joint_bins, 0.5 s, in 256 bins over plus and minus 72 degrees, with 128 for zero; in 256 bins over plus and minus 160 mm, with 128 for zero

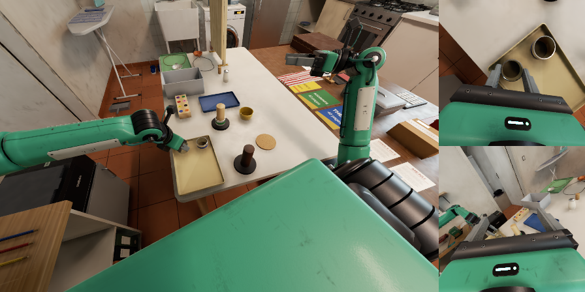R joints 4 47 45 113 -69 75 -18, 481 -485 1102, 71 70 -7, 66 -70 -26, 110. L joints 89 21 -100 111 -109 60 37, 515 -62 834, 22 -35 -91, -85 -52 0, 47. Torso joints 536. Camera 120 -36 1318, 53 -27 -80, -46 -89 0

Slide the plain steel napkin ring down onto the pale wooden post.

128 128 128 128 128 128 128 255 132 127 132 127 134 131 128 83 128
